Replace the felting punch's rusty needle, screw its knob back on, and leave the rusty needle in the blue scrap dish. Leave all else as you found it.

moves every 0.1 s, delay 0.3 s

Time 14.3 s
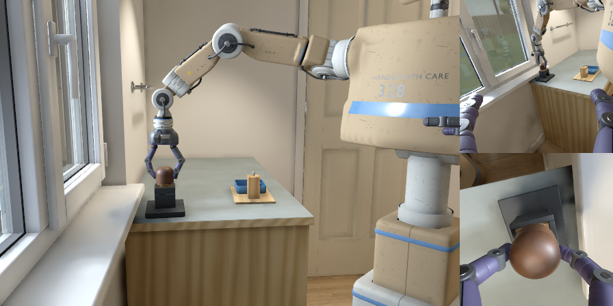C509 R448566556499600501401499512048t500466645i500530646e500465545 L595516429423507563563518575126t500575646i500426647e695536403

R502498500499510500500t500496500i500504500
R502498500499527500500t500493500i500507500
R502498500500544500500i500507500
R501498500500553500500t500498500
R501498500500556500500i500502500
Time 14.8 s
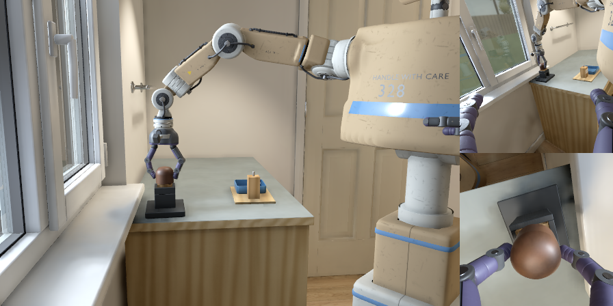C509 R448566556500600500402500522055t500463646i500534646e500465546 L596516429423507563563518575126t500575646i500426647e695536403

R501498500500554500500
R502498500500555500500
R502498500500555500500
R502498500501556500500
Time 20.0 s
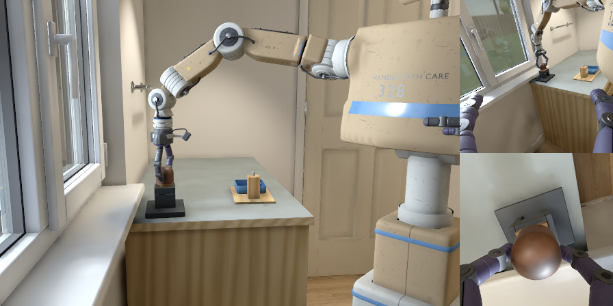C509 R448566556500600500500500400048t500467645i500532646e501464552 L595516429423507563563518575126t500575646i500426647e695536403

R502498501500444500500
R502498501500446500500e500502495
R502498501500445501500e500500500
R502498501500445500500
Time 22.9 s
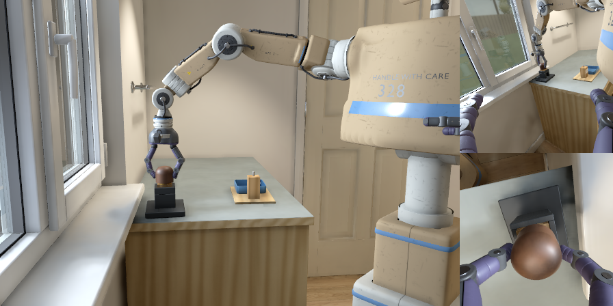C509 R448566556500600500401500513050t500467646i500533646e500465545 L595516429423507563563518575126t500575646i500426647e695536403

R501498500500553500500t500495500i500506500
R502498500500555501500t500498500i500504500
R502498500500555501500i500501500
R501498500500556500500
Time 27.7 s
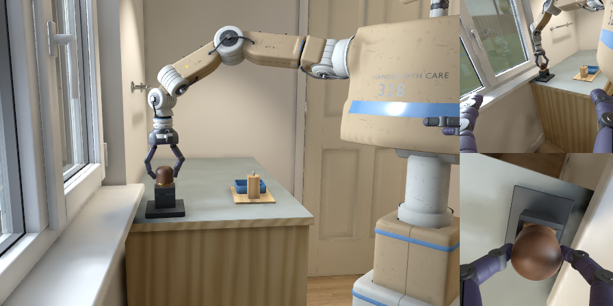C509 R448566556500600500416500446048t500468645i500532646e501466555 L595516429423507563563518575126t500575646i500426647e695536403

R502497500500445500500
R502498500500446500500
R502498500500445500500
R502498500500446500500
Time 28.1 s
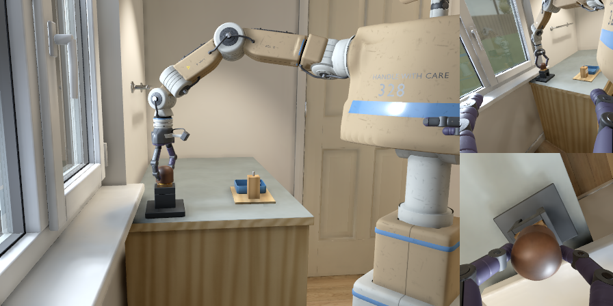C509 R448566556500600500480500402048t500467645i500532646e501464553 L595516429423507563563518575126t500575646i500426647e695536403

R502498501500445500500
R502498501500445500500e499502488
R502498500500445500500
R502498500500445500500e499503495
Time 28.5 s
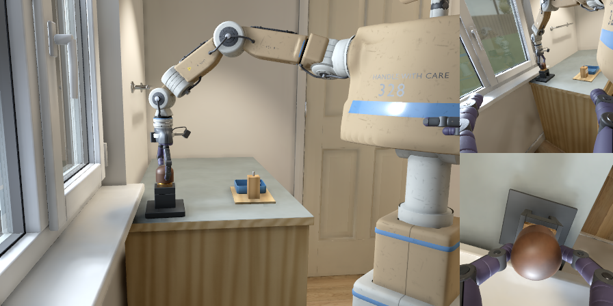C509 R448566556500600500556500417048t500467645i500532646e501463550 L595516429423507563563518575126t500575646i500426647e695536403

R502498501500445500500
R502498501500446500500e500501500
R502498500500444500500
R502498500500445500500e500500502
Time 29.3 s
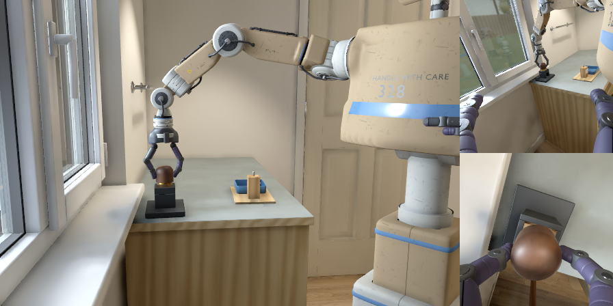C509 R448566556500600500581500559048t500467645i500532646e501464547 L595516429423507563563518575126t500575646i500426647e695536403

R502498500500444500500
R502498500500444500500e500501499
R501498500500444500500e500501500
R502498500500445500500e500500501
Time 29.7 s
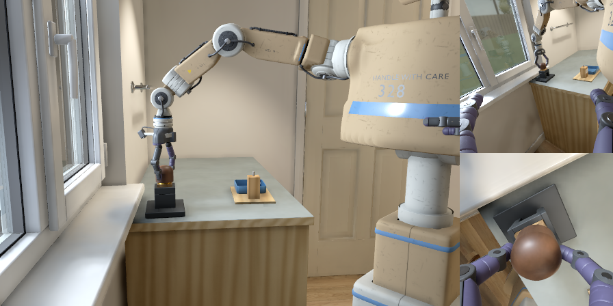C509 R448565556500600500515500599048t500467645i500532646e501464547 L596516429423507563563518575126t500575646i500426647e695536403

R502498500500444501500
R502498500500444500500
R501498500500444500500
R502497500500448500500e499503497
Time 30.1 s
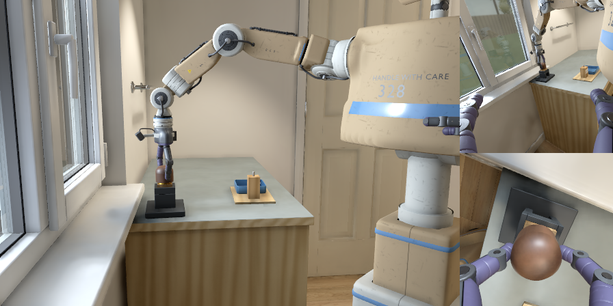C509 R448565556500600500440500580048t500467645i500532646e501464547 L595516429423507563563518575126t500575646i500426647e695536403

R502495500500467500500
R502493500500487500500
R502493500
R502494500
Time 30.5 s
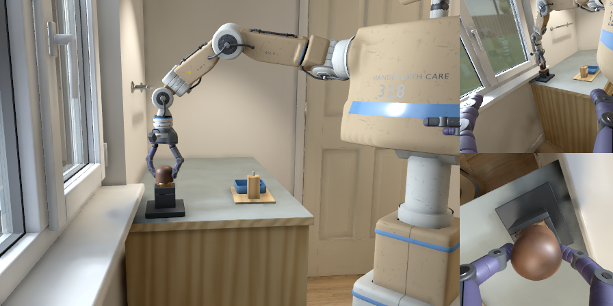C509 R448565556500600500401500517048t500467645i500532646e500465545 L595516429423507563563518575126t500575646i500426647e695536403

R501496500
R501497500
hold
hold
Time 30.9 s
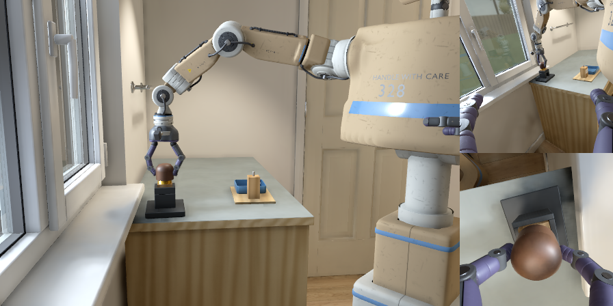C509 R448563556500600500401500512048t500467645i500532646e501463545 L596516429423507563563518575126t500575646i500426647e695536403

R502487500
R503476502500501500500
R509472511500509500500
R518478522500518500500
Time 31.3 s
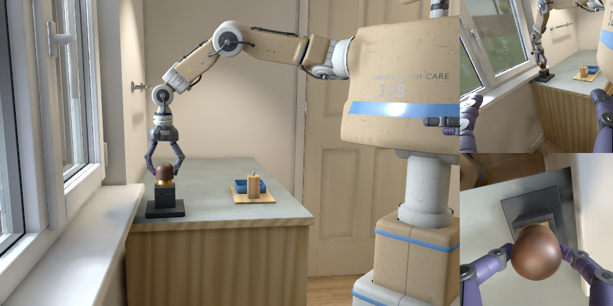C509 R448562556500600500401500512048t500467645i500532646e501462545 L595516429423507563563518575126t500575646i500426647e695536403

R525491533500526500500
R530504540500531500500
R531514541500532500500
R529521539500531500500
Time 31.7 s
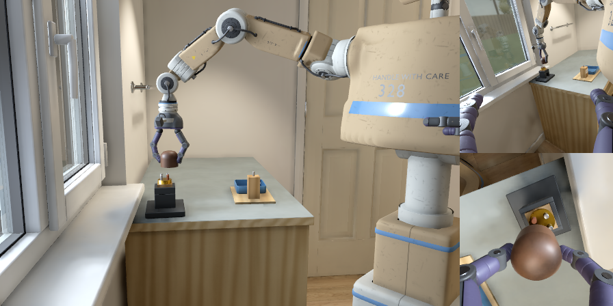C509 R454554564500600500406500535048t500467645i500532646e504452549 L596516429423507563563518575126t500575646i500426647e695536403

R525530534501527500500
R520538527501521500500
R515546518500514500500
R509547510500508500500
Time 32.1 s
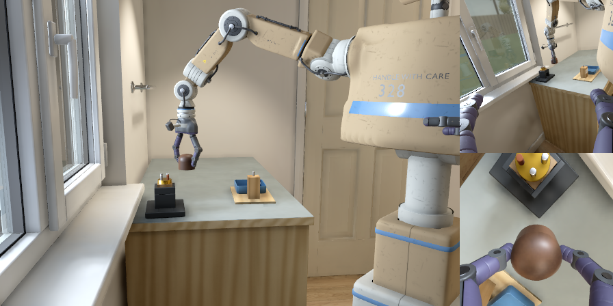C509 R466563581499600500430500571048t500467645i500532646e506454560 L596516429423507563563518575126t500575646i500426647e695536403

R506539506501505500500e498534514
R503528503e501524511
R502518501500501501500e501518509
R501512500e501514507
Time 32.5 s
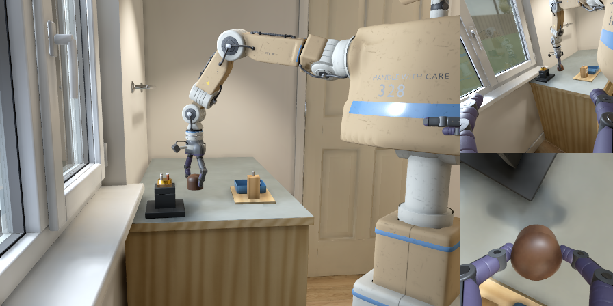C509 R470583586501600500442500581048t500467645i500532646e504469567 L595516429423507563563518575126t500575646i500426647e695536403

R501507500e502509507
R501504500e502507507
Re502502504
hold
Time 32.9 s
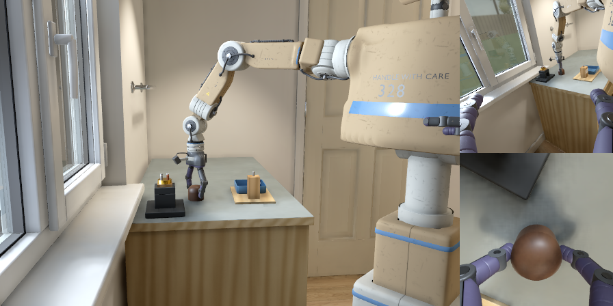C509 R470590587500600500443500582048t500467645i500532646e505475570 L596516429423507563563518575126t500575646i500426647e695536403

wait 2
Rt500512498i500482496
Rt500501500i500499500
Rt500498500i500502500
R501495500t500496500i500504500
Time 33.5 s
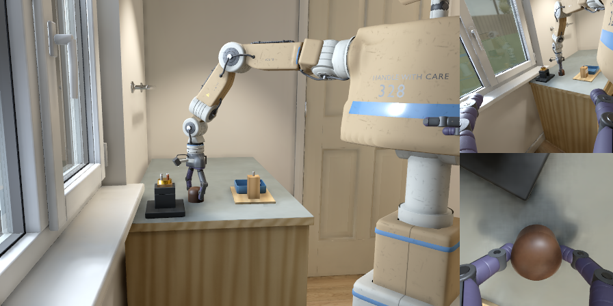C509 R470590587500600500443500582050t500467646i500533646e506475572 L596516429423507563563518575126t500575646i500426647e695536403

R501486500t500494500i500506500
R501475499t500494500i500506500
R500461496501502501500t500497500i500504500
R499452492502507503500
R496452483505517509500
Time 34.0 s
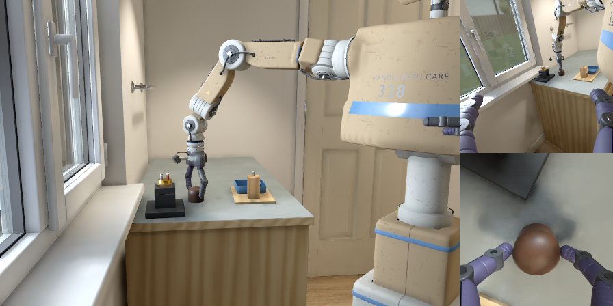C509 R470585586500600500443500582061t500461646i500538646e506470572 L595516429423507563563518575126t500575646i500426647e695536403

R493456474507527515500
R490461467508532519500
R490469465506532521500
R489477464504533524500
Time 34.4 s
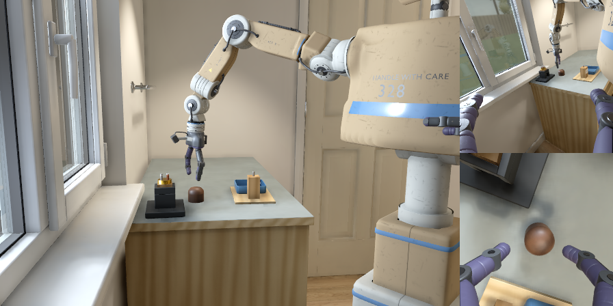C509 R467567580487599508464488592064t500460646i500540646e510451567 L596516429423507563563518575126t500575646i500426647e695536403

R489484465502532525500e494499479
R488491465500531526500e488512477
R489497466498529527500e483523475
R491500471497524525500e482528472
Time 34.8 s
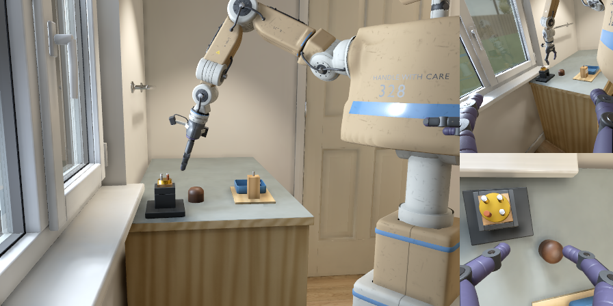C509 R462557566464590526515478596064t500460646i500540646e510444558 L596516429423507563563518575126t500575646i500426647e695536403

R493501478497517520500e486525474
R496502485497511514500e490522480
R498502490498507510500
R499500495499504505500
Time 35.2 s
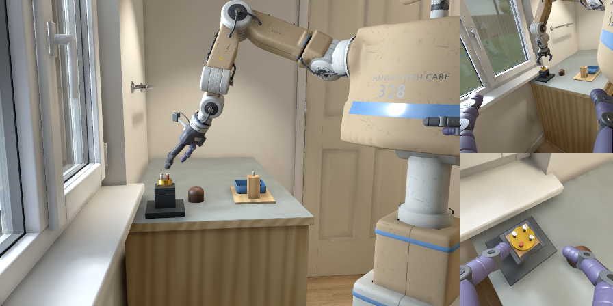C509 R457556554446575538552493585064t500460646i500540646e504453548 L595516429423507563563518575126t500575646i500426647e695536403

hold
hold
hold
hold
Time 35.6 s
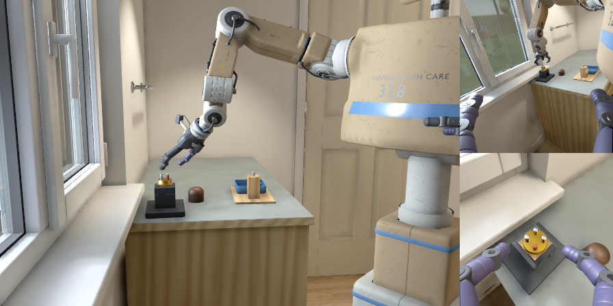C509 R456557551443571541558500581064t500460646i500540646e502457543 L596516429423507563563518575126t500575646i500426647e695536403

hold
R500499501
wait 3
R500501502t500505500i500495500
R498505503
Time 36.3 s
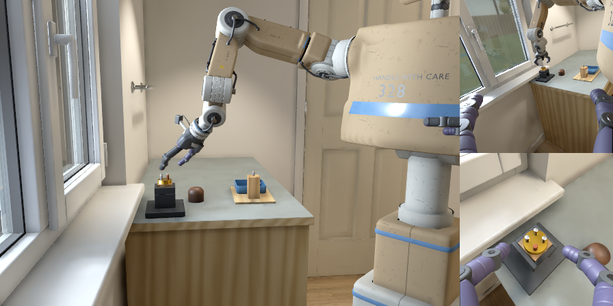C509 R455557551443571541558500582064t500460646i500540646e502457543 L596516429423507563563518575126t500575646i500426647e695536403

R497507503t500505500i500495500
R498507503t500505500i500495500
R498507503499500501500i500495500
R498507503t500504500i500495500
R498507502t500504500i500495500
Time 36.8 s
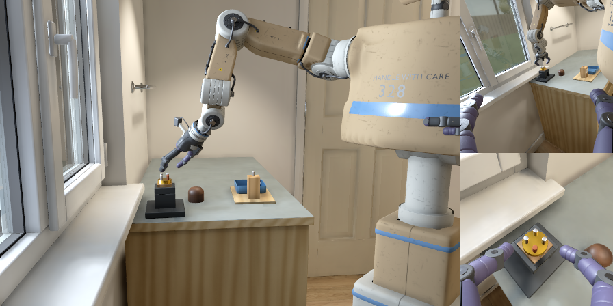C509 R454560552443571541558499582054t500465646i500535646e501460543 L596516429423507563563518575126t500575646i500426647e695536403

R499507501t500504500i500495500
R499506501t500504500i500495500
R499504502t500504500i500495500
R500503501t500504500i500495500
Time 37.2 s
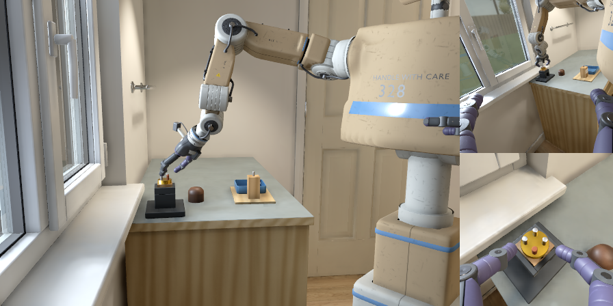C509 R453563553442571541558501581044t500470646i500530646e501463543 L596516429423507563563518575126t500575646i500426647e695536403

R501502501t500504500i500495500
Rt500504500i500495500
Rt500504500i500495500
Rt500504500i500495500
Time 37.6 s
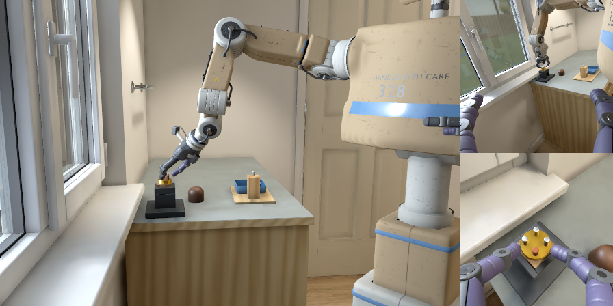C509 R452566553442571541558500581033t500475646i500524646e500464542 L596516429423507563563518575126t500575646i500426647e695536403

Rt500504500i500495500
Rt500504500i500495500
Rt500504500i500495500
Rt500504500i500495500
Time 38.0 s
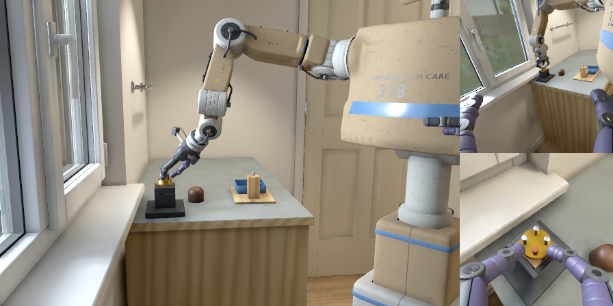C509 R452566553442571540558501582023t500480646i500519646e500464542 L596516429423507563563518575126t500575646i500426647e695536403

Rt500504500i500495500
Rt500504500i500495500
Rt500504500i500495500
Rt500504500i500495500
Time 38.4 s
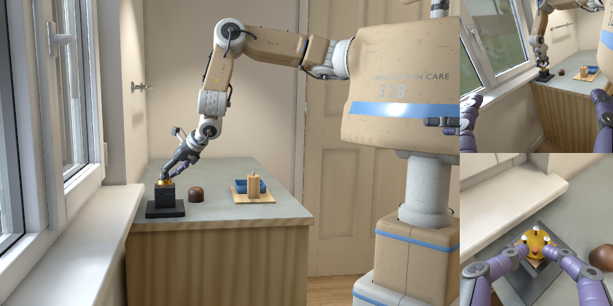C509 R452566553442571540558501582013t500485646i500513647e500464542 L596516429423507563563518575126t500575646i500426647e695536403

Rt500499500i500499499
Rt500504498i500492496
R501498501t500509496i500485493
R501496501t500513494i500482491
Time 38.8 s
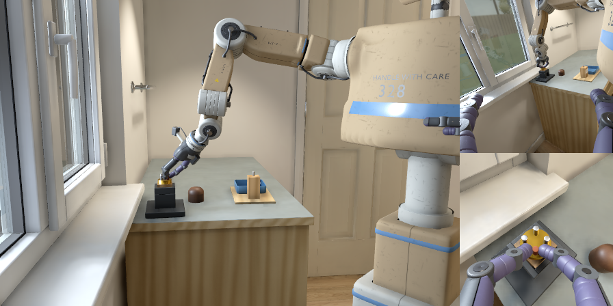C509 R452566553442571540558501581006t500488646i500510647e500464542 L596516429423507563563518575126t500575646i500426647e695536403

R501491500
R501485500
R501477500
R501469500
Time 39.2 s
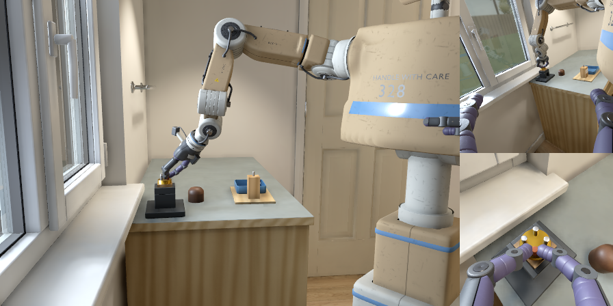C509 R452565553442571540558501582003t500488645i500508646e501463543 L596516429423507563563518575126t500575646i500426647e695536403

R501457501
R502449502500501500500
R508447507496503501500
R515454515491506502500
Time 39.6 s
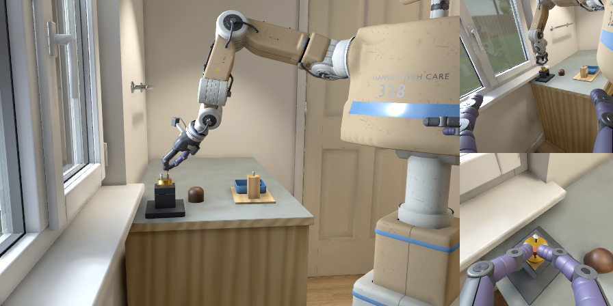C509 R452555553442571540558501582003t500489645i500508646e504454548 L596516429423507563563518575126t500575646i500426647e695536403

R526474528483512503500
R535494537476516503500e537492567
R539506539474518502500e544491559
R540507539474519501500e552490552
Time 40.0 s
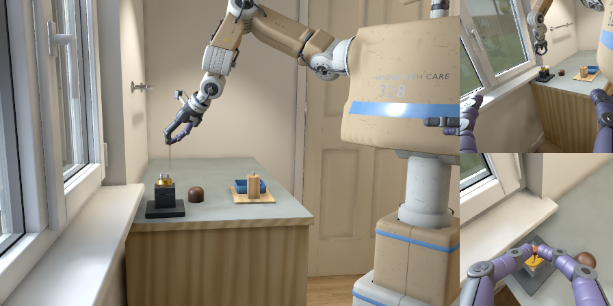C509 R456535557443574537562509578003t500489645i500508646e514442567 L596516429423507563563518575126t500575646i500426647e695536403

R542507539474520500500e558492546
R542507540474521499500
R543508542473522497500
R543509543473522496500
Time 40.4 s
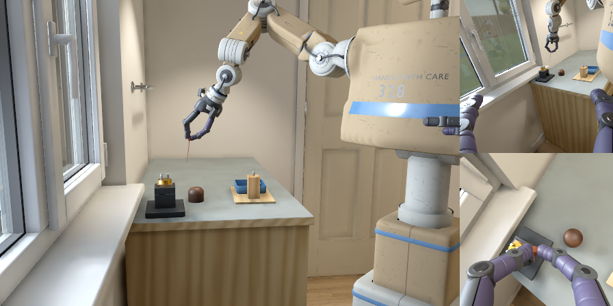C509 R472538573449583521578536551003t500489645i500508646e535439590 L596516429423507563563518575126t500575646i500426647e695536403

R542510541475522495500e551503517
R541512540476522494500e541506512
R541516540477521493500
R540522539478520492500
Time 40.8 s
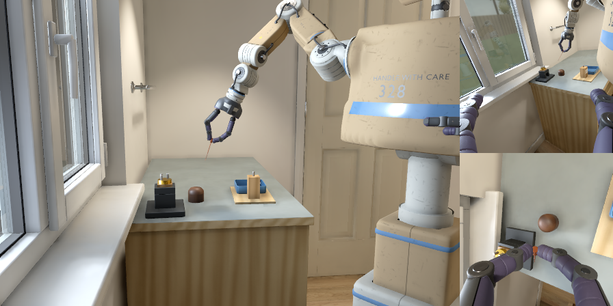C509 R490542589455589502589545508003t500489645i500508646e560439601 L596516429423507563563518575126t500575646i500426647e695536402

R537528536479520491500e513523513
R534533533481518491500
R531537529484516491500
R528539526486515491500
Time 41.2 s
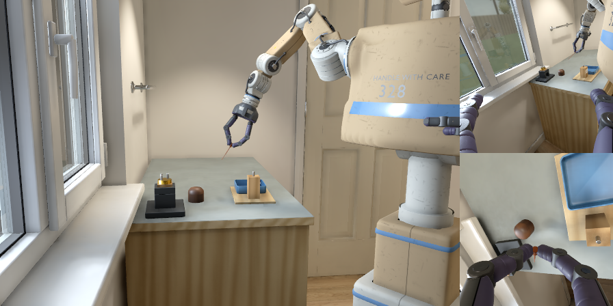C509 R506550605462591484589532467003t500489645i500508646e571447607 L596516429423507563563518575126t500575646i500426647e695536402

R523534522489513492500
R518526517491509494500
R513518512494506496500
R509512508497505497500
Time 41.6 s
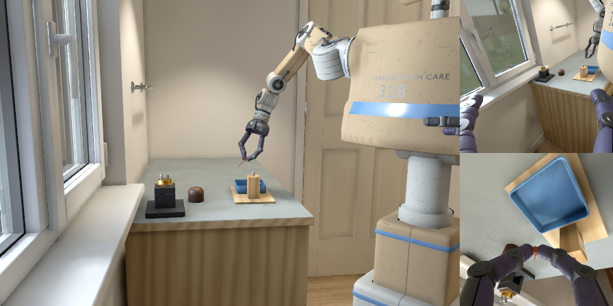C509 R519566617468590470581510442003t500489645i500508646e572462612 L596516429423507563563518575126t500575646i500426647e695536402

R505505504499503498500
hold
hold
hold
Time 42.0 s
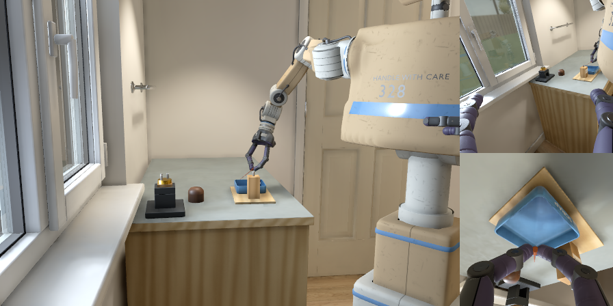C509 R523574622470589466576500435003t500489645i500508646e571469613 L596516429423507563563519575126t500575646i500426647e695536403

hold
R500499499
hold
hold
R500498499
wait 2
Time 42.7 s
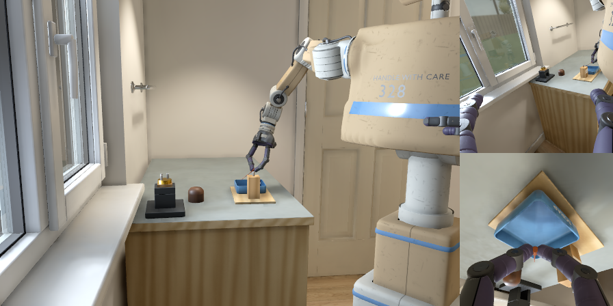C509 R523574622470589466576500435003t500489645i500508646e571469613 L596516429423507563563519575126t500575646i500426647e695536403

R501504499500499500500
R501511498
R501517498
R501520499
R501517499
R501512500
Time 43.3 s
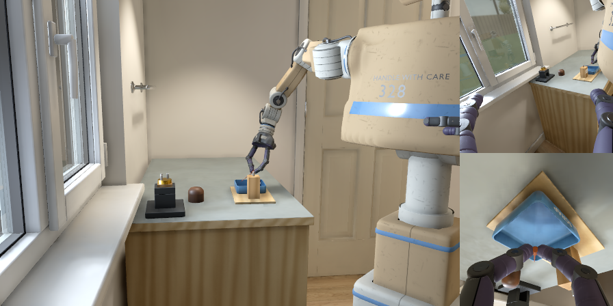C509 R523578621471589465576500435003t500489645i500508646e570472614 L596516429423507563563518575126t500575646i500426647e695536403

R501507500
R500504500
hold
hold
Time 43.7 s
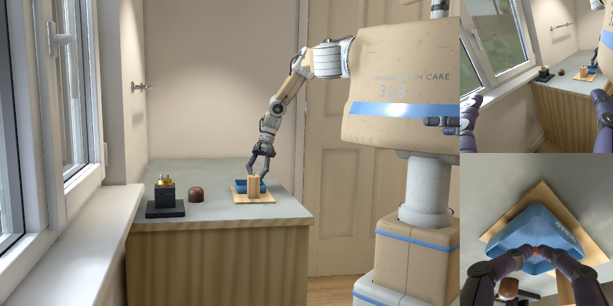C509 R523585621471589465576500435003t500489645i500508646e569478614 L596516429423507563563519575126t500575646i500426647e695536403

hold
Rt500506498i500492497
Rt500499500i500499500
R501498499t500498500i500502500
R501496499t500496500i500504500
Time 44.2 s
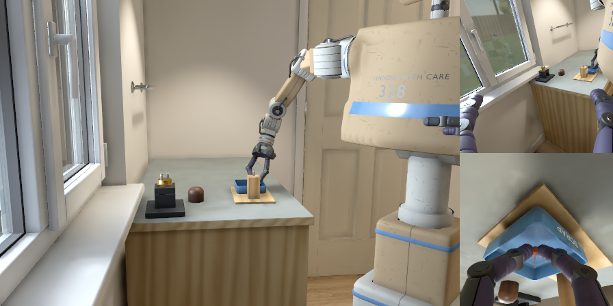C509 R523586621471589465576500435003t500489645i500508646e569478614 L596516429423507563563519575126t500575646i500426647e695536403

R501490499t500490500i500513500
R501484499t500482500i500521500
R500476497501499500500t500487500i500517500
R500470494504496500500t500493500
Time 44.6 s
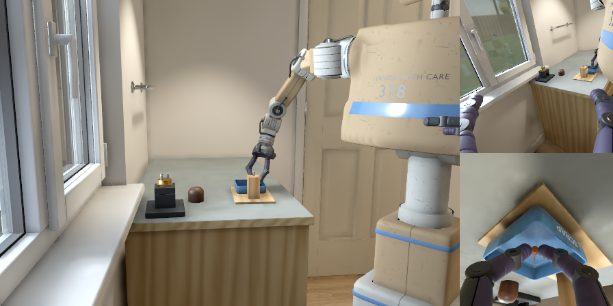C509 R523585621471589465576500435009t500485645i500510646e569477614 L596516429423507563563519575126t500575646i500426647e695536403

R500464484511490499500i500504500
R498461474518485499500
R497465468521481498500
R497470465521479496500e484454480
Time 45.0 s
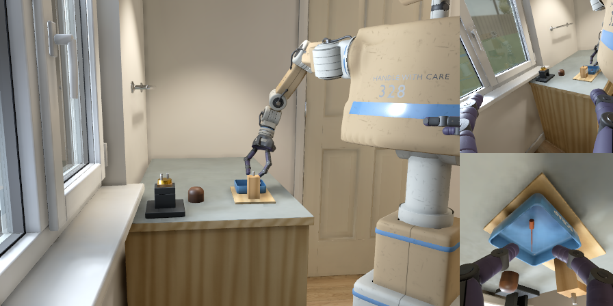C509 R523575620472591469579503438042t500471646i500528646e570463612 L596516429423507563563519575126t500575646i500426647e695536403

R498479465520479494500
R498485467520479493500
R498492467520479492500
R498496468519479491500
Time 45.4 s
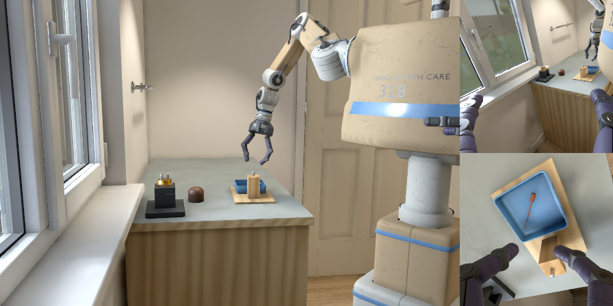C509 R522561607482598492593514465042t500470646i500529646e563443604 L596516429422507563563518576126t500575646i500426647e695536403

R498500472516483492500
R498501479512487494500
R499501485508491495500
R500501490505493496500
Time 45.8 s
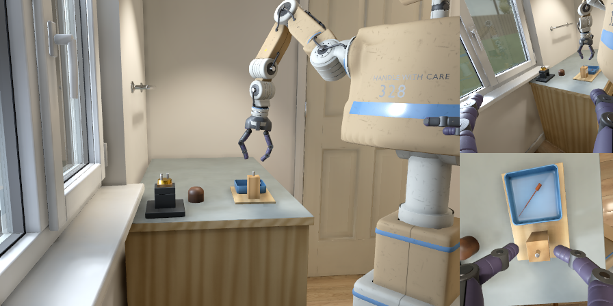C509 R521559594493598516600507498042t500470646i500529646e544440596 L596516429422507563563518576126t500575646i500426647e695536403

hold
hold
R501499500
hold
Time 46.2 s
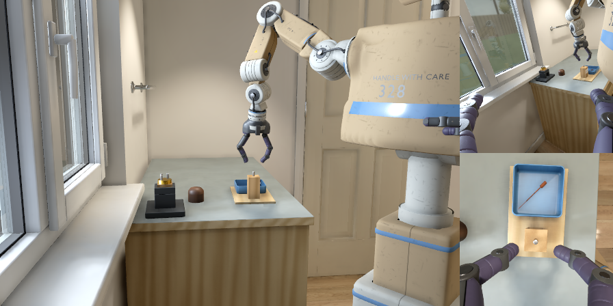C509 R521560589497596526599500511042t500470646i500529646e535443593 L596516429423507563563518575126t500575646i500426647e695536403

R501500500t500504500i500496500
R501504501
R502510502501500500500t500504500i500496500
R501514502t500504500i500496500
R501516502t500504500i500496500
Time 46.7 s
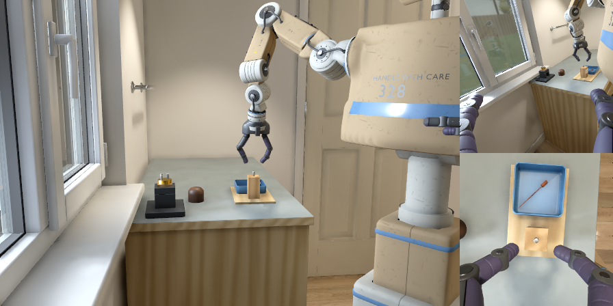C509 R521560589497596526599500511039t500472646i500528646e535444593 L596516429423507563563518575126t500575646i500426647e695536403

R501514502t500504500i500496500
R502511501t500504500i500496500
R502508501500500500500t500504500i500496500
R501505500t500504500i500496500
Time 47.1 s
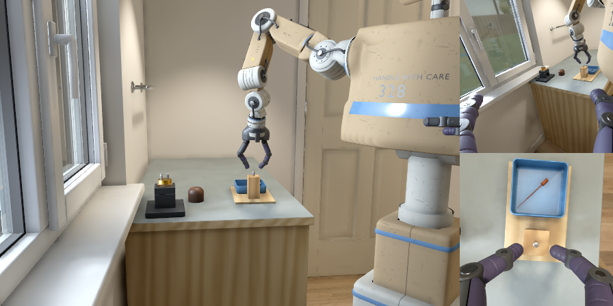C509 R521567590497596527599500511029t500477646i500523646e531450594 L595516429423507563563518575126t500575646i500426647e695536403

R501503501t500504500i500496500
R501501501t500504500i500496500
R501500500t500504500i500496500
Rt500504500i500501500
